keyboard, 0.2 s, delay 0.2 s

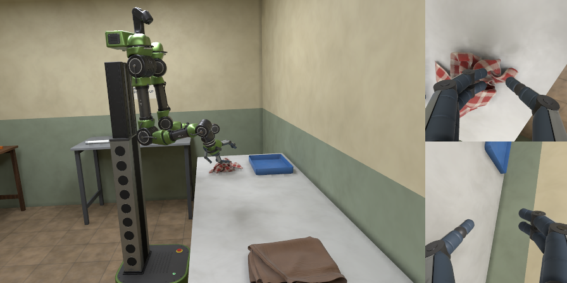R 79 434 1671, 73 47 49, 39 -88 26, 71, tips 0 -44 146, 12 44 146, -12 44 146. L -19 608 2182, 24 97 4, -95 24 -18, 29, tips 0 24 146, 12 -22 147, -12 -23 147. Base. Camera 709, -1 21 98, 100 4 0

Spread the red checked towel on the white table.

R> x1 L> a6 f10 w2 k1 q1 j2
